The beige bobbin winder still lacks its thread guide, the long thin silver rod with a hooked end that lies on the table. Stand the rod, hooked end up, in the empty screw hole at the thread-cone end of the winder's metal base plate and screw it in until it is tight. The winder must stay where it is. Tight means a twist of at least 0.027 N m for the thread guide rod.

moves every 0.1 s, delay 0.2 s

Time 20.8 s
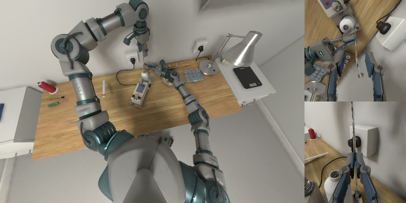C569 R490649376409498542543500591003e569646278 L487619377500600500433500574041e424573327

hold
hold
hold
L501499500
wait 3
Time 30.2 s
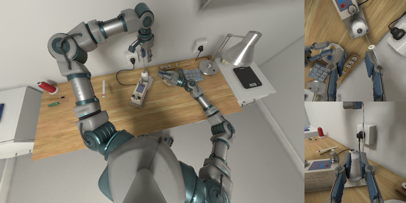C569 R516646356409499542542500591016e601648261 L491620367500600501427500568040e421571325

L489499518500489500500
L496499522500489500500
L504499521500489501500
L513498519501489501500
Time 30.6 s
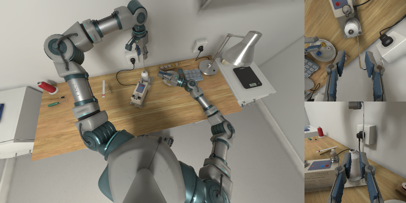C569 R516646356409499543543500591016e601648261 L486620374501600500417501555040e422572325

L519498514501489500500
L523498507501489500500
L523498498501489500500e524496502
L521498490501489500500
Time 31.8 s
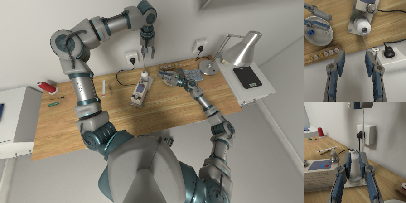C569 R515645356409499542542500591016e601648261 L493620370500600501400500507040e426568325

L485498514500489500500e499509505
L491498513500489500500e503510507
L496498509500492501500e506506505
L500498503501496501500
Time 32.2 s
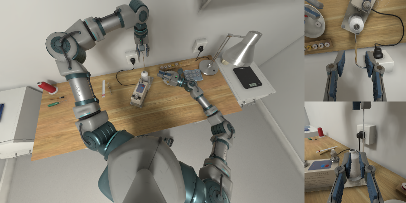C569 R516646356409499543543500591016e601648261 L487620376501600500400500491040e424570325

hold
L501498498500500500500
hold
hold
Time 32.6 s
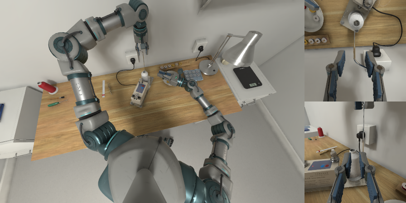C569 R516646356409499543543500591016e601648261 L487620377500600500401500487040e425571325

L501498498500500500460
L502498498
hold
L501498499501504500500
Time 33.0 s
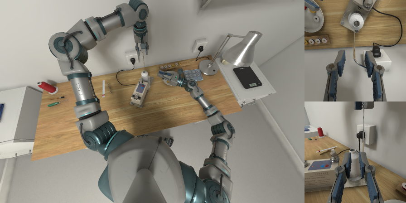C569 R516646356409499543543500591016e601648261 L487620377500600500401500487019e425571326

L501498499500521500500
L500498499500539500500
L500498499500545500500e502507504
L501498498500541500500
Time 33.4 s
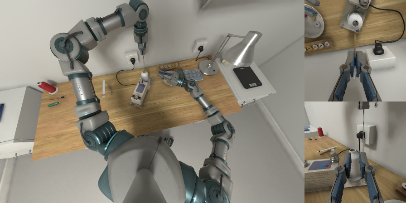C569 R516646356409499543543500591016e601648261 L487620377500600500403500526003e424573326

L501498498500532500500
L501498499500524500500
L501498499500513500500
hold
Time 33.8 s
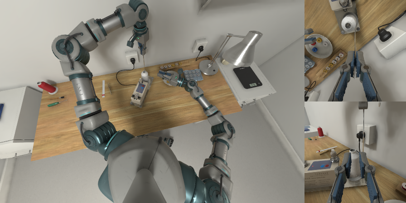C569 R516645356409499543543500591016e601648261 L487620377501600499423501564003e424575327

hold
hold
hold
L501499498501501501515
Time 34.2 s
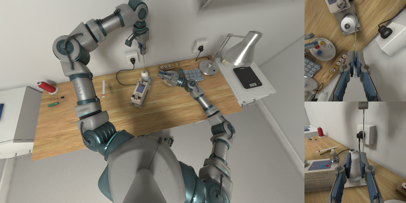C569 R516645356409499543543500591016e601648261 L487620377501600499424501565003e424575327

hold
hold
hold
L500497499500500501519
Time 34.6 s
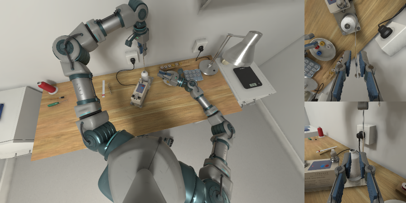C569 R516645356409499543543500591016e601648261 L487620377501600500424501565021e424575327

L500490499
L500481498
L499469493e506487495
L497461488
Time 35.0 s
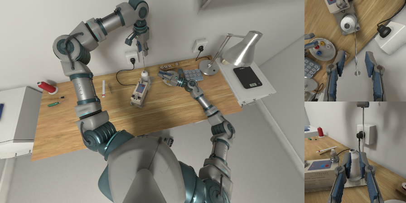C569 R516645355409499543543500591016e601648261 L487616377500600500424500565040e425574327

L493466477
L489478466
L486487459e475496488
L486491457e474497487
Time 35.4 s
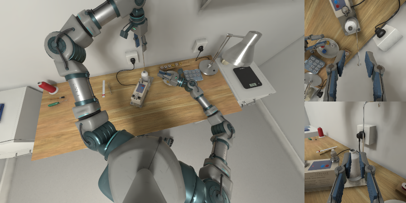C569 R516646356409499542542500591016e601648261 L484604368500600500424500565040e420569323

L489494465
L493496477
L498498488
L500499495
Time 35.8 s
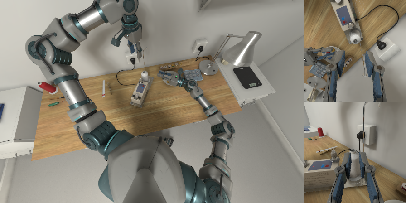C569 R516646356409499542542500591016e601648261 L479602354500600500424500565040e411568318

hold
L500498498500500500500
hold
hold
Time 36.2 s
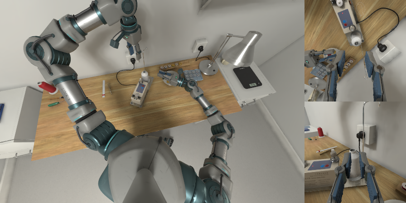C569 R516646356409499542542500591016e601648261 L479602354500600500424500565040e410568318

hold
hold
hold
hold
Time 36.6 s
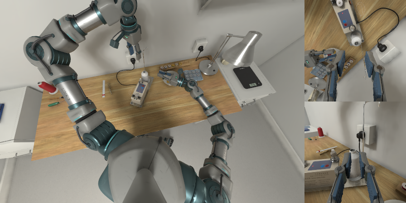C569 R516646356409499543543500591016e601648261 L479602354500600500424500565040e410568318

hold
hold
hold
hold
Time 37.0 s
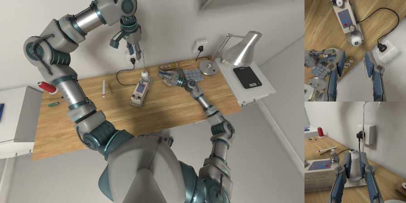C569 R516646356409499543543500591016e601648261 L479602354500600500424500565040e410568318

done
